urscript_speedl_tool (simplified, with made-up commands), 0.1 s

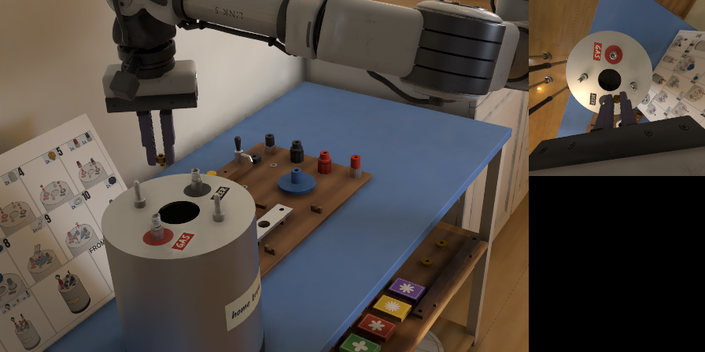R -158 430 799, -1 100 -1, -100 -1 -6, 12. Base. Camera 776, -2 51 86, 100 5 0

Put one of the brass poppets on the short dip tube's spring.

speedl(in_tool([0.174, 0.024, 0.018, 0.00, 0.00, 0.00]), a=5)
rq_move(255)
set_base([0.000, 0.000, 0.00])
